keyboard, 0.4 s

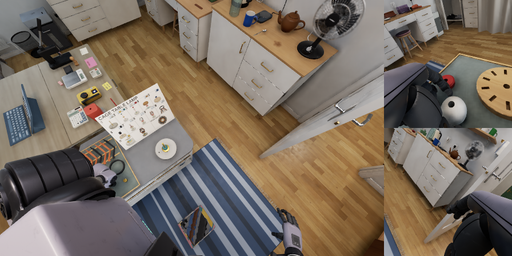R 428 850 -155, 6 97 23, 39 -23 89, 96, tips 15 -12 123, 26 106 124, 5 106 125, -16 106 122, -40 102 103. L -563 976 -20, -34 94 1, -7 -3 100, 32, tips 15 -14 124, 23 -79 126, 5 -43 74, -11 -40 66, -27 -38 59. Base. Head 44 67. Camera 1008, 0 92 39, 100 0 0

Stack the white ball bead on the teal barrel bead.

L> f1 w1 x12 thumb -1 -5 0 index -1 8 0
